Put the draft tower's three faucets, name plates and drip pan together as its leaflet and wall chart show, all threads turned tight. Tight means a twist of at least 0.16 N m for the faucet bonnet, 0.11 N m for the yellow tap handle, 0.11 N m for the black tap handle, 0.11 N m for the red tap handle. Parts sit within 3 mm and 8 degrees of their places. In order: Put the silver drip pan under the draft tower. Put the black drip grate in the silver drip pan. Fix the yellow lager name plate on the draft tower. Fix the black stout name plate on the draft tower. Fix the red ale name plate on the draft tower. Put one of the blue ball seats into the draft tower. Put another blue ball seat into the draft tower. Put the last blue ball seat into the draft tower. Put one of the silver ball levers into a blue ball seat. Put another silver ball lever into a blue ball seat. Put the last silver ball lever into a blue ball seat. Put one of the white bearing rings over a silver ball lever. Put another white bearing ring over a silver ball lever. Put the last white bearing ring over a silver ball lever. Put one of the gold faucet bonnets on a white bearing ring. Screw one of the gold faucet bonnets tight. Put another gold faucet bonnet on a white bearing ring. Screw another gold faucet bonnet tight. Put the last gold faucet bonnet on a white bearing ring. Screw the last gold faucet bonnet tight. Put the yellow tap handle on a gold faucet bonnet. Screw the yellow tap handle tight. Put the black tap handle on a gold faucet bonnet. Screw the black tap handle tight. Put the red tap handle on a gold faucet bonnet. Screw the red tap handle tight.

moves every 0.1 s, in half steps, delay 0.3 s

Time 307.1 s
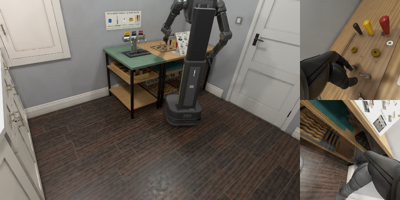C533 R704700777519598495477510597081t513490603i518589604m503590605r489590602l476588586e705596711 L572663866499600496517496402011t513477604i513445605m505463563r492466555l482467550e557600774

hold
hold
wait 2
L498498497
hold
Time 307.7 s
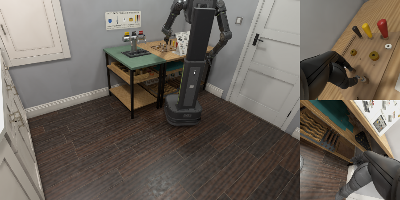C533 R704700777519598495477510597081t513490603i518589604m503590605r489590602l476588586e705596711 L574664866500600500517500402011t513477604i513445605m505463563r492466555l482467550e558601773

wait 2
L499514498
L498530497502500499500
L498542497
L498544497
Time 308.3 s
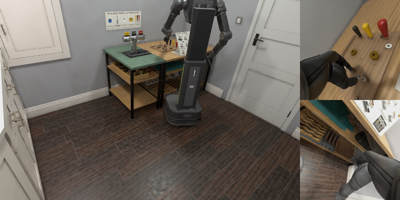C533 R704700777519598495477510597081t513490603i518589604m503590605r489590602l476588586e705596711 L574664866500600500517500402011t513477604i513445605m505463563r492466555l482467550e558601773

L499536498
L500528497
L500518497
L500512497
